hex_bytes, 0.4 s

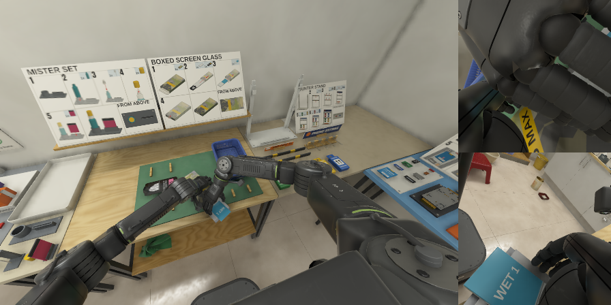R -53 631 301, 6 100 -7, -69 0 -72, 66, tips 13 0 105, 18 78 106, 4 78 106, -11 79 103, -24 80 90. L -129 641 379, -22 96 17, -62 0 -78, 81, tips 12 19 99, 18 -101 97, 3 -98 100, -11 -98 97, -23 -94 82. Base. Camera 662, 0 71 71, 100 0 0

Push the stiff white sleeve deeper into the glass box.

80E7FD7298008008002F98008008008008008008008008008008008008008008007AD7FE8188108E48620008008008008008008008008008008008008007FA7F87F3800800800
